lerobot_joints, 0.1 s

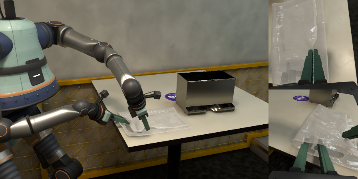R joints 29 5 -55 87 -143 39 -12, 466 161 764, 41 77 -48, 88 -47 0, 24. L joints 79 -2 -100 38 67 -92 -94, 575 144 769, 7 47 -88, 68 -67 -30, 2. Torso joints 271. Camera 999 -807 1322, -42 83 -35, 89 45 1
{"right_j1.pos": 28.7, "right_j2.pos": 5.2, "right_j3.pos": -54.6, "right_j4.pos": 86.9, "right_j5.pos": -143.5, "right_j6.pos": 39.1, "right_j7.pos": -11.6, "right_grip.pos": 30, "left_j1.pos": 79.4, "left_j2.pos": -2.0, "left_j3.pos": -100.1, "left_j4.pos": 38.1, "left_j5.pos": 67.3, "left_j6.pos": -91.8, "left_j7.pos": -94.2, "left_grip.pos": 2, "t1.pos": 270.6}

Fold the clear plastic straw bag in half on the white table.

{"right_j1.pos": 28.8, "right_j2.pos": 5.1, "right_j3.pos": -54.7, "right_j4.pos": 86.5, "right_j5.pos": -143.6, "right_j6.pos": 39.6, "right_j7.pos": -11.5, "right_grip.pos": 30, "left_j1.pos": 80.0, "left_j2.pos": -2.5, "left_j3.pos": -99.3, "left_j4.pos": 37.6, "left_j5.pos": 67.5, "left_j6.pos": -91.7, "left_j7.pos": -94.4, "left_grip.pos": 5, "t1.pos": 270.4}
